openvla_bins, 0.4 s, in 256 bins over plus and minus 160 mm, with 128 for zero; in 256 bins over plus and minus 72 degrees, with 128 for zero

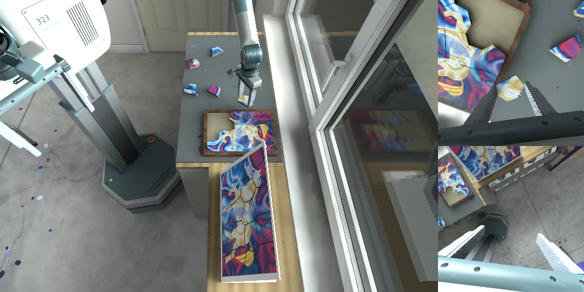R -334 -41 534, 0 49 87, -58 71 -40, 128. L 125 -226 1202, 0 49 87, -54 -73 42, 67. Base. Camera 1004, 0 -50 -87

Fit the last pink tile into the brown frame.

128 128 128 128 128 128 255 84 185 104 128 154 173 114 128 128 128
